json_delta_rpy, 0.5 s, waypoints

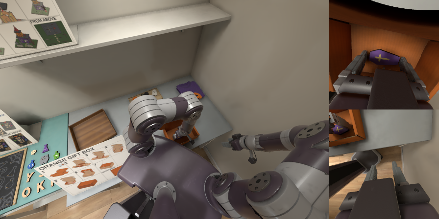R 345 -223 161, 12 28 -95, 81 -58 -7, 45. L 290 60 22, 6 11 -99, 81 -59 -2, 94. Base. Camera 1 32 857, 44 25 -86, 49 -87 0

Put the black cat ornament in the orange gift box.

{"right": {"position": {"x": -0.1, "y": 0.0, "z": 0.2}}, "left": {"position": {"x": -4.5, "y": -3.9, "z": 203.4}, "rotation": {"roll": -0.1, "pitch": -0.2, "yaw": 0.0}}, "base": {"forward": 0.1, "left": 0.1, "turn_left": 0.0}}
